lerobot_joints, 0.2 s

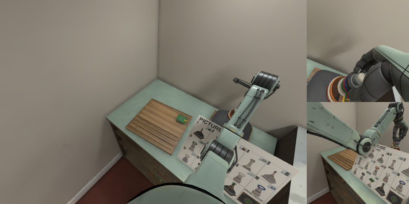R joints 16 47 82 -6 -93 9, 787 -208 261, 1 1 -100, 89 -45 0, 45, tips 18 24 149, 31 87 150, 8 87 149, -13 50 68. Torso joints 599. Base. Camera 102 34 819, 62 30 -72, 43 -90 0
{"j1.pos": 16.4, "j2.pos": 47.0, "j3.pos": 82.2, "j4.pos": -5.5, "j5.pos": -92.5, "j6.pos": 8.6, "grip.pos": 39, "thumb_x.pos": 18.4, "thumb_y.pos": 23.7, "thumb_z.pos": 148.5, "index_x.pos": 30.5, "index_y.pos": 87.4, "index_z.pos": 149.7, "middle_x.pos": 8.0, "middle_y.pos": 87.3, "middle_z.pos": 149.5, "ring_x.pos": -13.2, "ring_y.pos": 50.1, "ring_z.pos": 68.3, "t1.pos": 598.5, "forward.pos": 0.0, "left.pos": 0.0, "turn_left.pos": 0.0}

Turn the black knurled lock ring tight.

{"j1.pos": 12.1, "j2.pos": 48.7, "j3.pos": 78.7, "j4.pos": -20.3, "j5.pos": -95.7, "j6.pos": 27.9, "grip.pos": 26, "thumb_x.pos": 20.7, "thumb_y.pos": 42.3, "thumb_z.pos": 145.0, "index_x.pos": 29.5, "index_y.pos": 79.3, "index_z.pos": 148.8, "middle_x.pos": 7.8, "middle_y.pos": 79.5, "middle_z.pos": 147.5, "ring_x.pos": -14.2, "ring_y.pos": 52.0, "ring_z.pos": 67.6, "t1.pos": 598.6, "forward.pos": -0.2, "left.pos": 0.0, "turn_left.pos": 0.0}
